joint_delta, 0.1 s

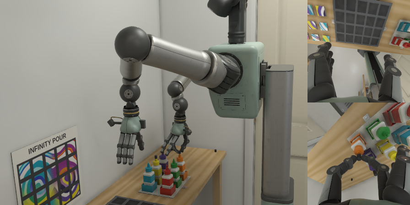R joints 83 45 -111 128 -72 -22 118, 363 -196 980, 4 -1 -100, 60 80 1, 9, tips 0 -13 145, 23 94 136, 0 13 146, -23 91 137. L joints 127 54 -133 134 -68 7 -107, 392 274 1125, 0 0 -100, 0 -100 0, 126, tips 0 76 145, 23 -74 147, 0 -74 147, -23 -74 147. Torso joints 907. Base. Camera -159 1394 1575, 37 -91 -20, -93 -37 -4

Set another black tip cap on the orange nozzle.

R494498498494505495494491t500503499i500500500m500495498r500500500 B500500500
